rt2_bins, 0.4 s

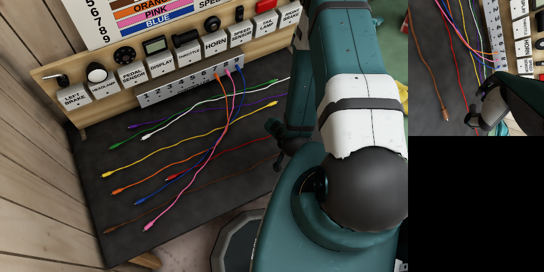R 159 -317 81, -36 -36 -86, 84 -52 -14, 12, tips 18 28 107, 17 67 108, 6 43 74. Base. Camera 188 181 990, 21 -39 -90, -92 -39 -4

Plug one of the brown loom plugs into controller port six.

0 99 138 105 122 102 82 223 128 128 128 128 128 128 128 128 128 128 128 128
